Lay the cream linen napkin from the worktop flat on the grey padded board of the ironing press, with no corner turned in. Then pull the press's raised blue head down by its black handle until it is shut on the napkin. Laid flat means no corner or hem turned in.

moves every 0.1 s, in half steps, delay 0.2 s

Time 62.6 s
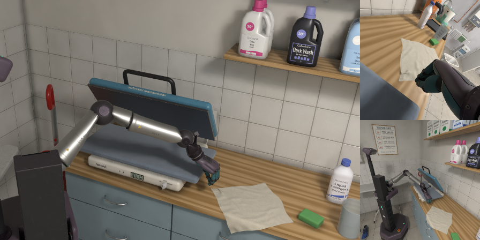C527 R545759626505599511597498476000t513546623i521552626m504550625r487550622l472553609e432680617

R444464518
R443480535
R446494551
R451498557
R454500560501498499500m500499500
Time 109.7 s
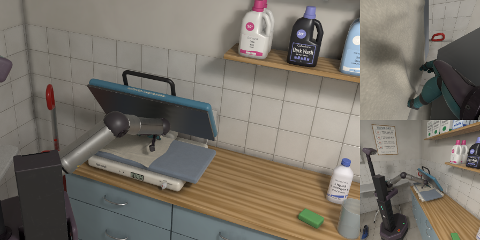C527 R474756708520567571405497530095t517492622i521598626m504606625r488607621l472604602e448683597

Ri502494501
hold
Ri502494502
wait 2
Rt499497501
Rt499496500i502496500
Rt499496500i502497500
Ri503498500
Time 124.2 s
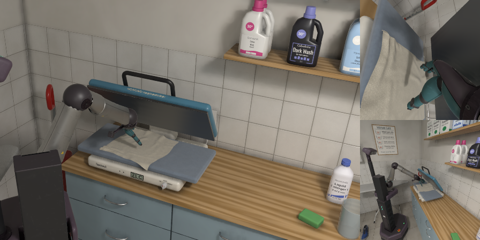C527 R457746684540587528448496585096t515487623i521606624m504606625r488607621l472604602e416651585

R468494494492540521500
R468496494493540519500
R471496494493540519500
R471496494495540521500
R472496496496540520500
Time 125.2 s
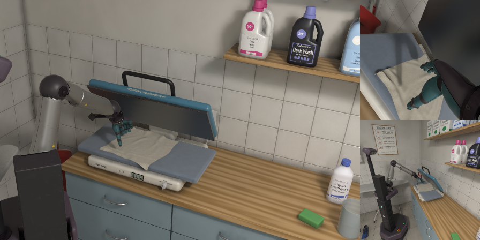C527 R443745681519598500504499600096t515487623i521606624m504606625r488607621l472604602e395647590

R476500497502544514500
R476502497504544513500
R477506499504544510500
R477508499504544510500
R479510500505544509500
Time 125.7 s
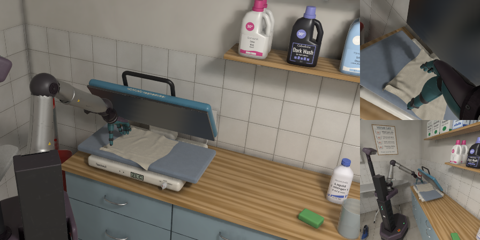C527 R437745681508600497535500594096t515487623i521606624m504606625r488607621l472604602e386646592

R482512500507544507500
R483512502505542506500
R489508499504530504500
hold
hold
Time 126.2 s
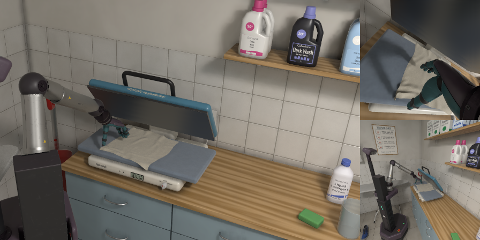C527 R432747681501600499563500578096t515487623i521606624m504606625r488607621l472604602e375648597

hold
hold
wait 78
R496500493500514500500t500516501i500485501m500489500r500489500l501492504
R491502490500528497500t500517501i500484501m500487500r500488500l501491505
R487502488500540497500t500516501i500486500m500488500r500488500
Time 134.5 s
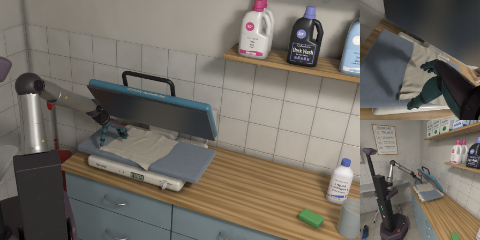C527 R432748681500600500568500573096t515487623i521606624m504606625r488607621l472604602e372649598

R484502488500542497500t500511500i500490500m500488500r500488500l500492503
R487500488501544499500i500494500m500489500r500488500l500489503
R485500486500544497500i500495500m500495500r500495500l500495502
R485500486500544497500t500501500i501500500r500496500l500497500
R484502488500544497500t500505500i500497500m499500500
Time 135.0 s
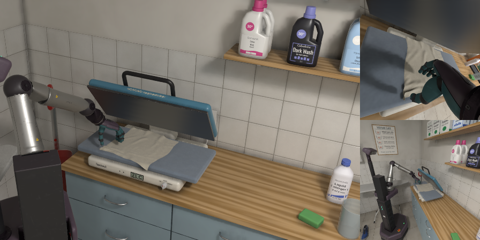C527 R429749679500600500584500554062t515509624i521585625m504587625r488587622l473588609e358654602

R485502489501544499500t499501500i500499500m500497500l500500499
R485502489501544499500t500504500i500497500m500498500
R487502488500544497500t500498500i500501500m500498500
R485502486500544497500
R485502486500542497500i500501500
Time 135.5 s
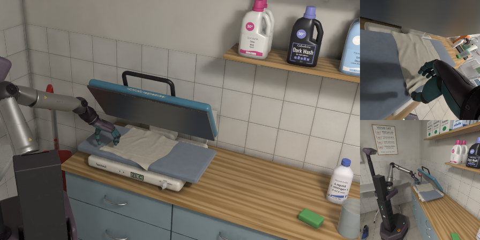C527 R426749677502600501597498524056t515512624i521582625m504584625r488584622l473586609e344663607

R487502488500540500500
R491502492500528500500
R496502496500516500500
R500500497
hold
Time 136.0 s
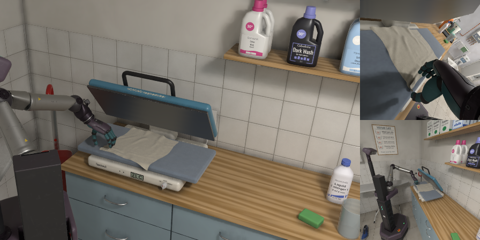C527 R423750675503600500600497495057t515511624i521583625m504583625r488584622l473586609e336671612

hold
R509508498
R517514498500500503500
R519518497
R519516497500500503500
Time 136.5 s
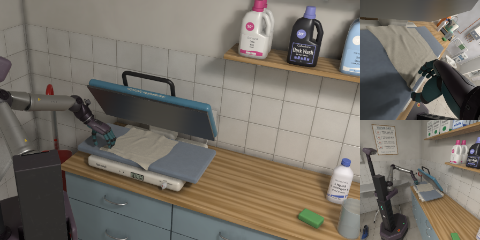C527 R423750675504600500600496492057t515511624i521583625m504583625r488584622l473586609e336672612

R514516495
R513514494500500503500
R513512494
R512512495501500504500
R507512496
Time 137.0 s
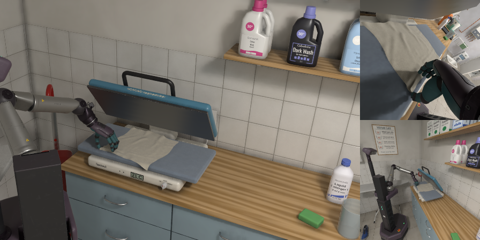C527 R426754674502600500600498492057t515511624i521583625m504583625r488584622l473586609e338673615

R504510496
R502506496
hold
hold
R496504498t500487500i500513500m500513501r500512500l500506499
R492504500t500480499i500518499m500520500r500514500l500510497
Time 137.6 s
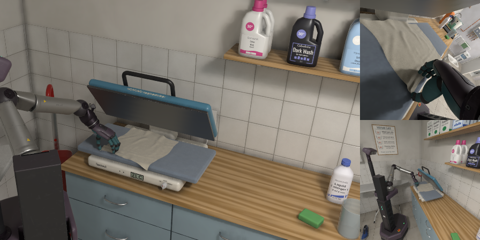C527 R427756674500600500600500492057t515511624i521583625m504583625r488584622l473586609e340672616

R489504499t500479499i500520499m500522500r500513500
R490504498500500500500t500492499i500508499m500517499r500506500l500507497
R490504498t500501500i500499500m501510499l499505498
R490502498t500505501i500495501m501504500r500501500
R490502498500500500500m501500500
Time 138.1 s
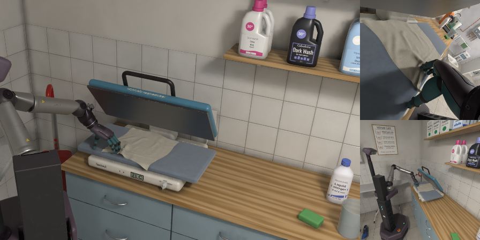C527 R425756674501600500600499492096t515491624i521603625m504606624r488598622l473597606e338673615

R492502500t500502501m500496501
Rt500502500i500498500m500494501
R496502498t499501500m499493501
Rm499492501
Rt499499500m499492501
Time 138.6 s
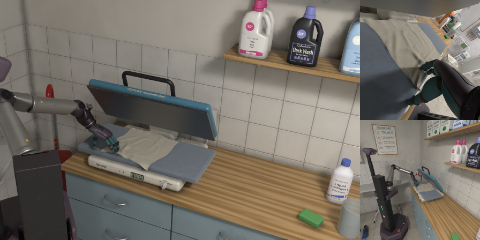C527 R424756674501600500600499492091t515496625i521598625m505606625r487599622l472599605e337673615

Rm500493500
hold
Rt500499499m500495500
Rm500497501
Rt500498499m500498501
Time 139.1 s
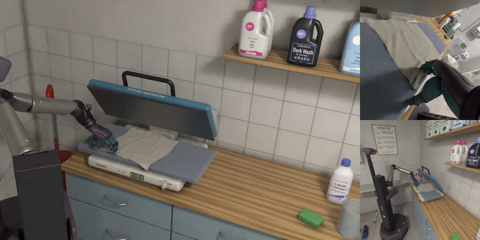C527 R424756674501600500600499492086t515496625i521598625m504597625r487599622l472599605e337673614

Rt500501500i500499500m500495501l500502499
R500496500t500514500i500488500m500487500r500489500l501494503
R501484499i500488500
R506472498501502501500t500513500i500488500m500489500r500489500l501492503
R517466495501506501500t500505500i500495500l500490502
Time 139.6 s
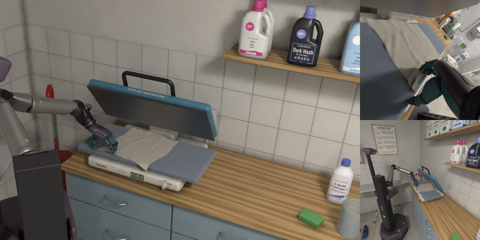C527 R423756674502600500600498492074t515502624i521591626m504590625r488593622l472598606e337673614

R527474492501510501500t500504500i500498500m500499500r500492500l500488501
R533486492501512501500t500509500i500496500m500498500r500492500l499492500
R530498492500512503500t500501500i500499500m500500501r500498500l499502499
R526510490499512501500t500498500l499504499
R517518493m500501500
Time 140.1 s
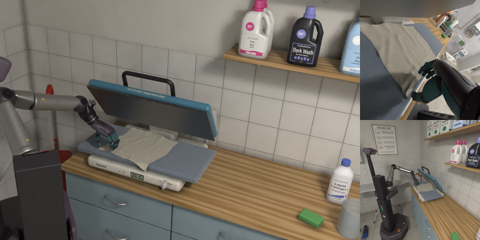C527 R427751673501600500599499487056t515512624i521583625m504583625r488582622l473581610e339671614

R512522495500506500500
R506522498
R503520497
R500514497501500501500
hold
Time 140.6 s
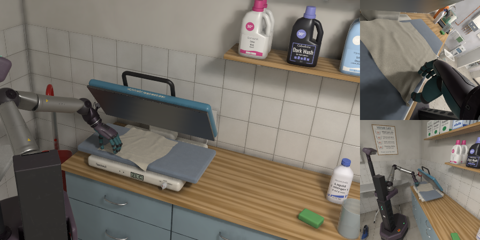C527 R430754672500600500598500481057t515511624i521583625m504583625r488583622l472585609e341674618

hold
R499504499t500499500i500501500r500501500l500501500
R493504501500502500500t500487500i500514500m500514500r500513500l501509498
R486504502t500479500i500522499m500525500r500520500l500516495
R484504503500504500500t501478498i500523498m500528499
R489504502t500485498i500510499m500523498r500510499l500507497
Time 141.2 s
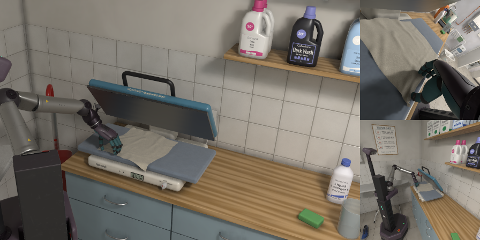C527 R430756672500600500598500481061t515509624i521585626m504585625r487586622l472587609e340674618

R491504502t500496500m500512498l500504498
R491500502501502501500t500502501i500497501
R491500502m500497501
R491500502500502500500i500497501m500490502
R493500501499502501500m500489502
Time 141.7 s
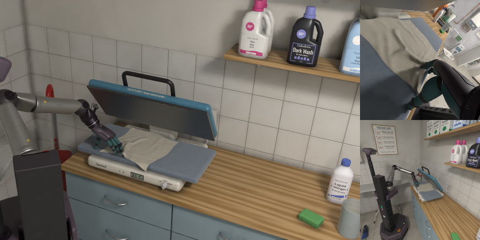C527 R427756673500600500598500479096t515488623i521606624m504616623r487604621l472603603e339675618

R493500501m500490501
R493502501501502501500m500492501
R494502500501502501500m500493501
Ri500501500
R499502499
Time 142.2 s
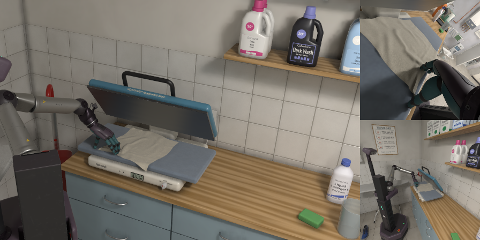C527 R426756674500600500598499478096t515490624i521603625m504606624r487604621l472603603e338676618

Rm500496501
hold
hold
hold
R500488497t500513500i500489500m500486500r500488500l500492504
R500474497m500487500
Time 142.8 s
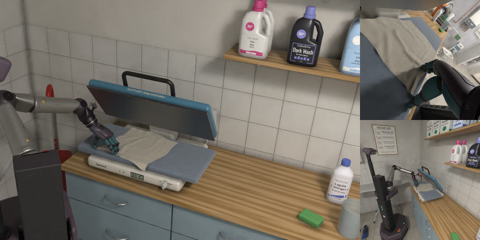C527 R425756674501600500597499477096t515490624i521603625m504603625r487604621l472603603e337676618

R503464497501488501500t500512500i500489500m500488500r500488500l500492504
R503464497500474500500t500511499i500490499m500488500r500488500l501492503
R501474499500462500500t500513500i500488500m500488500r500488500l501491502
R499486501500458500500t500513500i500488500m500488500r500488500l500490502
R500494503500456500500t500512500i500488500m500488500r500488500l500487500
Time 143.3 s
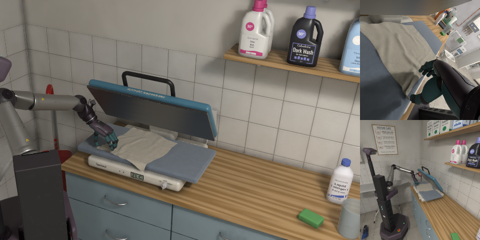C527 R425751674500600500599500486064t515507624i521587625m504585625r487587622l472592608e338672615

R498498504500454500500t500510500i500488500m500490500r500488500l500488500
R499500501500454500500t500508500i500495500m500495500r500495500l500489500
R499500501500454500500t500502500i500495500m500497500r500496500l500495500
R500498503500454500500t500502500l500497500
R500498503500454500500r500498500
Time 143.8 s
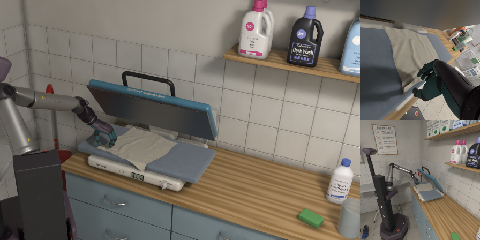C527 R424750674500600500598500519033t515523624i521571625m504570625r487571622l473574609e342664607

R498498504500454500500t500508498i500495499m500497499l500499500
R499500501501454501500t500502500i500498500m500499500
R499500501501454501500t500506499i500496499m500498499
R500498503501454501500t500497501i500502500m500501500
R500498503500454500500
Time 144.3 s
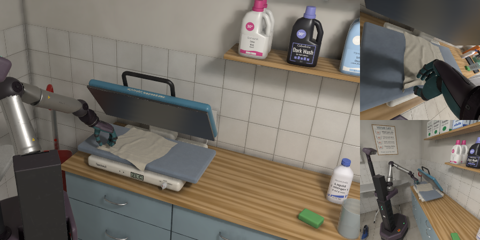C527 R424750675500600499586501551025t515527623i521567625m504568625r487570622l473572609e352655600

R500498503501454499500i500503501
R499498501501454499500m500501501
R499498501501454501500
R497498503501454501500
R498496504501454501500
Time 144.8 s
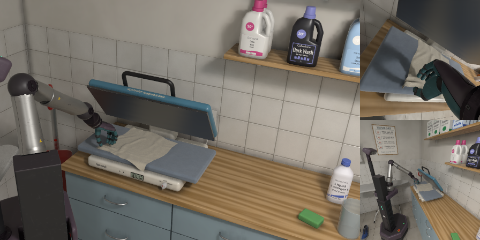C527 R423750676500600499564500577028t515525624i521569626m504569625r487570622l473572609e367648593

R498496504500452500500
R500496503501452499500
R499496501503452500500
R499496501501454501500
R497496503501454501500
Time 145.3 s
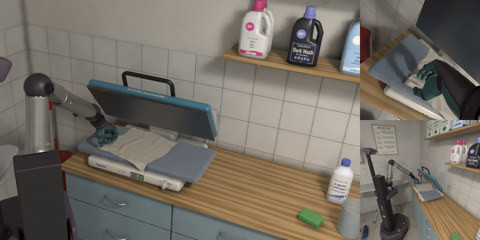C527 R423750677500600499538501593029t515525624i521569626m504569626r487570622l473572609e383645588

R497498503500454500500
R498498504500452500500
R498498504503456500500
R499498501501468501500
hold
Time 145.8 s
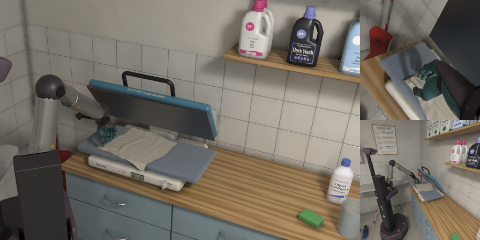C527 R423749678500600499501501600029t515525624i521569626m504569626r487570622l473572609e394645587

R499498499
hold
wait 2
R483506502506502500500
R466512507511504501500
R458516508517504501500
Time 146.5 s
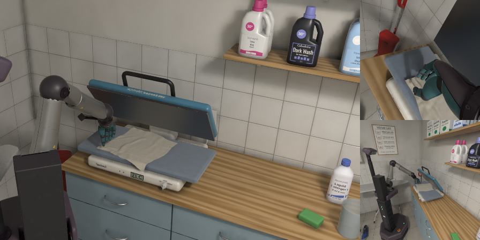C527 R422749679500600500491500600029t515525624i521569626m504569626r487570622l473572609e397646587

R461516508517506501500
R471516504
R479514503
R483512505
R483510505
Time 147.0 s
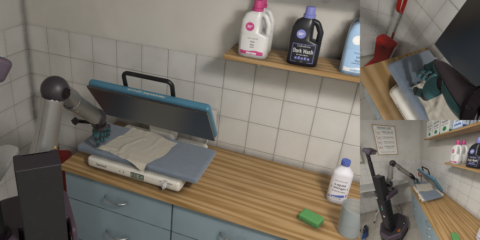C527 R415752681499600509494491599029t515525624i521569626m504569626r487570622l473572609e399646586

R486510505
R487510504
R491510502
R496510501
hold
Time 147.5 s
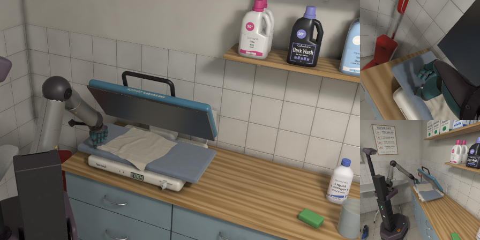C527 R412755682499600510494490599029t515525624i521569626m504569626r487570622l473572609e400647587

R497506500
hold
Rt500499501
R499506501503500500500
hold
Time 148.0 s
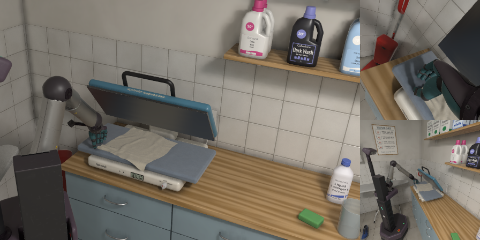C527 R411755682499600510494490599028t515525624i521569626m504569626r487570622l473572609e400647588

Rt501499501
hold
Rt501498501
hold
R499508501
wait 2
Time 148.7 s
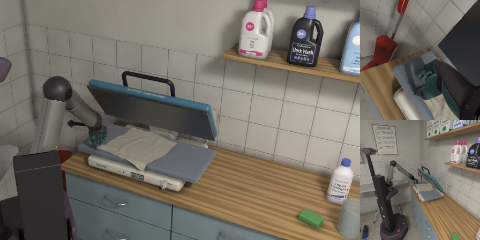C527 R411755682499599510494490599028t515525624i521569626m504569626r487570622l473572609e400647587

Rt501497500
hold
Rt502497500
hold
Rt502497501
hold
hold
hold
hold
hold
hold
hold
Rt502496501
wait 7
Rt501496502
hold
hold
hold
hold
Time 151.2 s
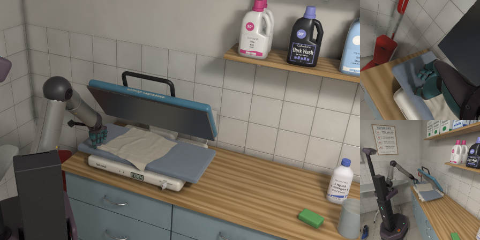C527 R411755682499599510494490599028t515525625i521569626m504569626r487570622l473572609e400647587

hold
Rt502495500
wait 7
Rt501495501
hold
R497502500
R493492501
R496480501497502500500
R506466500492506500500
R531460496487514501500t500502500
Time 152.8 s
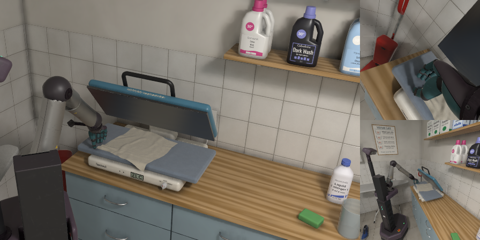C527 R411755682499599510494490599032t515522625i521569626m504569626r487570622l473572609e400647587

R562464488484522501500t499504499
R570476486486524499500
R550486487
R523494493494508500500
hold
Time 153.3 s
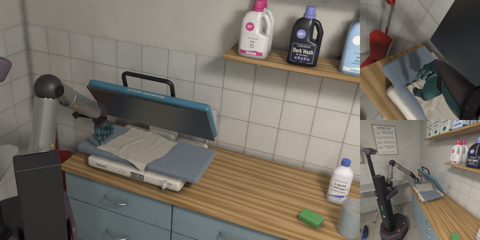C527 R420748681500600501506499600030t515524624i521569626m504569626r487570622l473572609e392645587

hold
hold
R499506499500516500500
R496512498500532500500
R490518501501542499500
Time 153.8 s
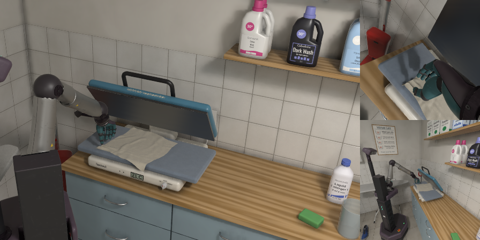C527 R421748680500600500508500600029t515524624i521569626m504569626r487570622l473572609e392645587

R490518501501546499500
R490520501501546499500
R496520501501546499500
R499520501501538499500
R501520501501528499500
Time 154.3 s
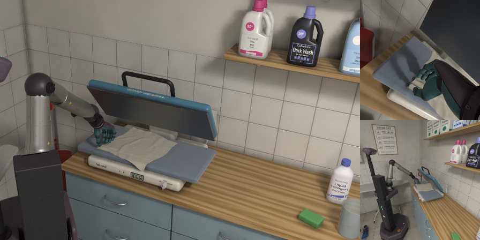C527 R420752681500600500538500592029t515524624i521569626m504569626r487570622l473572609e383646591

R501518499501516499500
R501516499
hold
R501504499
Rt500501500
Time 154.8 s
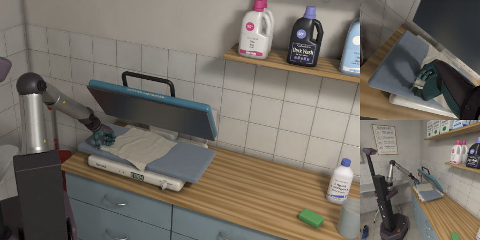C527 R420756681500600501552499585029t515524624i521569626m504569626r487570622l473572609e374648596

Ri500501500
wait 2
Rt500488500i500514499m500513499r500511500l500512500
Rt500484500i500518499m500517499r500512500
R500504497t500482500i500518499r500511500
Rt500486499i500505500m500504500l500504500
Rt500490500i500498501m500498501
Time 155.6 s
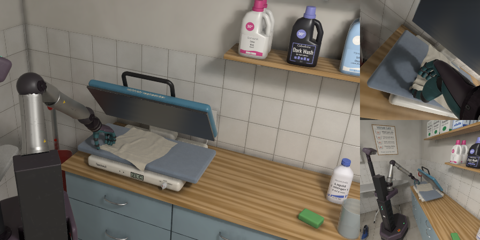C527 R420756681501600501553499585052t515515624i521582625m504582625r487579622l472582609e374648597

Rt500494500i500495501
Rt500501501
Rt500506500m500498500
Rt500507500i500498500
Rt500506500
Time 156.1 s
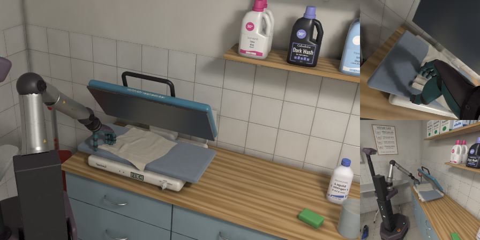C527 R420756681501600501553498585063t515505624i521583625m504583625r487582622l472585610e374648597

hold
Rt500505500
Rt500506500
hold
Rt500507500
Rt500508500m500500501
R500500497
R498488494496500498500t500509500i501498500
R494476487493500495500
R485472471491500490500t500502500i500501500
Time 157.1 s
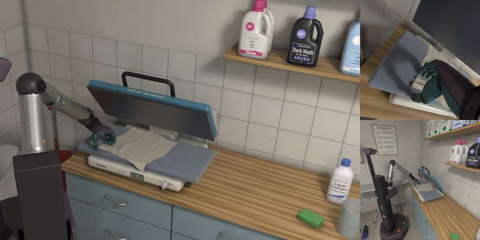C527 R420756681501600501553498585056t515510625i521581625m504582626r487582622l472585610e374648596

R476476455490500485500t500497500m500500499
R471490446490500485500t500495500
R472504447491500487500
R481514461
R487518477
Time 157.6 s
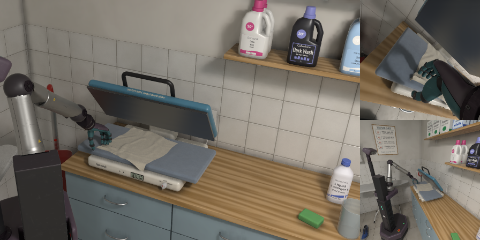C527 R416752673509599495553500585053t515513624i521582625m504581625r487582622l472585610e365647590

R489516491
R486510499
R483504505
R478500506
R478500506
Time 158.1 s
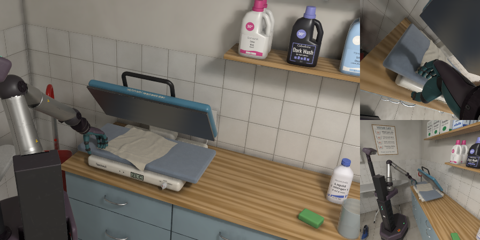C527 R412755670512599493552500585054t515512624i521582625m504582625r487582622l472585610e359648589

R481500506
R487504504
R493506501
R497506500
R499504499
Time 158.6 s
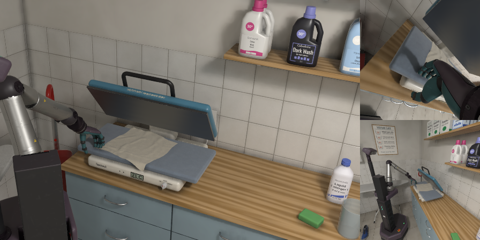C527 R408755671512599493553500585054t515512624i521582625m504582625r487582622l472585610e356649589

hold
hold
R498502494
R495502488
R494502484i501500500
R494502481
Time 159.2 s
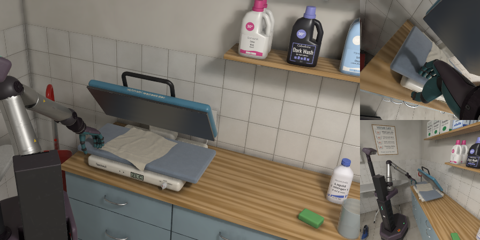C527 R408756671512599493553500585055t515512624i520583625m504582625r487582622l472585610e356649589

R494502481i501498500
R495504483i500497500
R495504486
R498504489i500496500
hold
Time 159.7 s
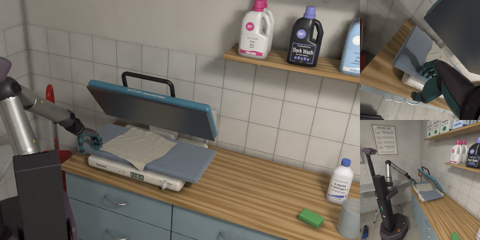C527 R406756668512599494553499585056t515512624i521584625m504582625r487582622l472585610e355649587

Ri500495500
hold
Ri500494500
hold
hold
Ri500495500
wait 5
Ri501495500
hold
hold
hold
R499504496i500496500
hold
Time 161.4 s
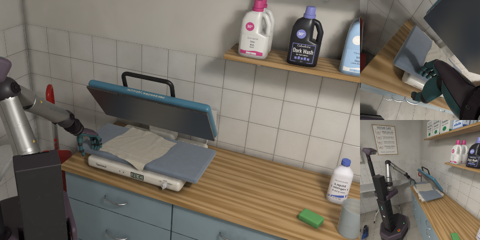C527 R406756667512599494553499585054t515512624i521581625m504582625r487582622l472585610e354649586

hold
hold
Ri500497500
hold
hold
hold
hold
Ri500498500
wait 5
R502488496i501498500
R504472496
R520460501500500503500i501500500
R538458506501500504500i500502500
R560466513502502506500
